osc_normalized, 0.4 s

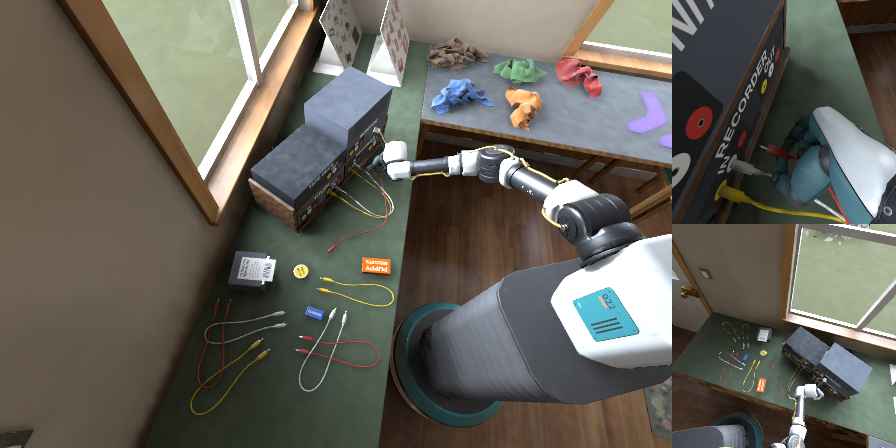R 302 -747 48, 57 -12 -81, -71 -58 -41, 2, tips 19 34 106, 19 56 108, 6 45 63, -10 43 56, -22 42 51. Base. Camera 638 12 1054, -13 -46 -88, -98 21 3

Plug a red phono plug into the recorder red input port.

[0.037, -0.061, -0.003, 0.003, 0.016, 0.068, 0.99, 0.000, 0.000, 0.000, 0.000, 0.000, 0.000, 0.000, 0.000, 0.000, 0.000, 0.000, 0.000, 0.000, 0.000, 0.000, 0.000, 0.000, 0.000]
